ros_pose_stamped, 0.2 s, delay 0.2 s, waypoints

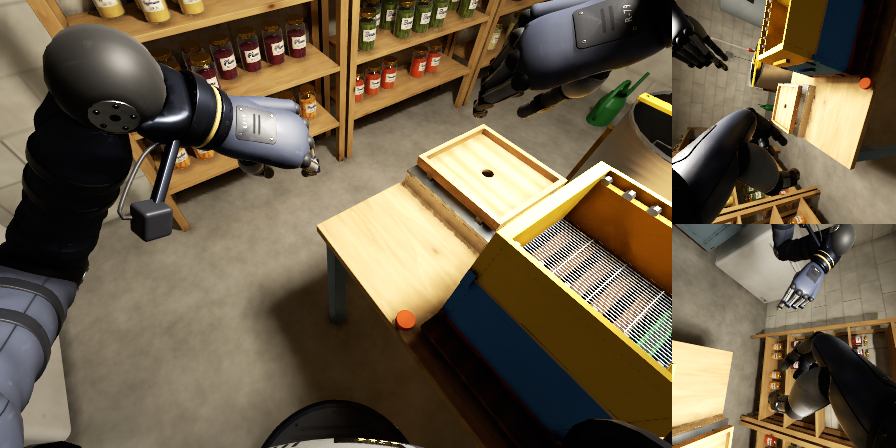R 433 -207 488, 50 0 -87, 0 100 0, 21, tips 15 22 124, 15 72 125, 7 44 74, -10 40 66, -21 39 59. L 433 53 399, 49 0 -87, -1 100 0, 22, tips 15 -21 124, 15 -73 126, 6 -44 74, -10 -40 66, -22 -39 59. Base. Camera 121 -3 703, 59 -2 -81, -4 -100 0
right_pose: {position: {x: 0.4333, y: -0.2075, z: 0.4884}, orientation: {x: -0.001, y: 0.966, z: 0.001, w: 0.259}}
right_gripper: {position: 0.0215}
right_thumb: {thumb_x: 0.0152, thumb_y: 0.0215, thumb_z: 0.1242}
right_index: {index_x: 0.0152, index_y: 0.0723, index_z: 0.1250}
right_middle: {middle_x: 0.0065, middle_y: 0.0437, middle_z: 0.0741}
right_ring: {ring_x: -0.0096, ring_y: 0.0401, ring_z: 0.0659}
right_little: {little_x: -0.0211, little_y: 0.0387, little_z: 0.0593}
left_pose: {position: {x: 0.4332, y: 0.0528, z: 0.3995}, orientation: {x: -0.003, y: 0.967, z: 0.001, w: 0.256}}
left_gripper: {position: 0.0220}
left_thumb: {thumb_x: 0.0147, thumb_y: -0.0212, thumb_z: 0.1244}
left_index: {index_x: 0.0150, index_y: -0.0729, index_z: 0.1258}
left_middle: {middle_x: 0.0064, middle_y: -0.0436, middle_z: 0.0740}
left_ring: {ring_x: -0.0097, ring_y: -0.0400, ring_z: 0.0659}
left_little: {little_x: -0.0217, little_y: -0.0392, little_z: 0.0593}
base: {forward: 0.0000, left: 0.0000, turn_left: 0.000}

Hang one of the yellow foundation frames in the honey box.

right_pose: {position: {x: 0.4351, y: -0.2074, z: 0.4877}, orientation: {x: 0.001, y: 0.966, z: -0.002, w: 0.260}}
right_gripper: {position: 0.0222}
right_thumb: {thumb_x: 0.0151, thumb_y: 0.0217, thumb_z: 0.1242}
right_index: {index_x: 0.0149, index_y: 0.0732, index_z: 0.1248}
right_middle: {middle_x: 0.0065, middle_y: 0.0436, middle_z: 0.0738}
right_ring: {ring_x: -0.0097, ring_y: 0.0406, ring_z: 0.0652}
right_little: {little_x: -0.0209, little_y: 0.0386, little_z: 0.0592}
left_pose: {position: {x: 0.4359, y: 0.0531, z: 0.3979}, orientation: {x: -0.002, y: 0.967, z: -0.003, w: 0.256}}
left_thumb: {thumb_x: 0.0148, thumb_y: -0.0207, thumb_z: 0.1243}
left_index: {index_x: 0.0149, index_y: -0.0731, index_z: 0.1258}
left_middle: {middle_x: 0.0061, middle_y: -0.0438, middle_z: 0.0739}
left_ring: {ring_x: -0.0098, ring_y: -0.0399, ring_z: 0.0660}
left_little: {little_x: -0.0216, little_y: -0.0392, little_z: 0.0593}
base: {forward: -0.0332, left: 0.0000, turn_left: -0.003}
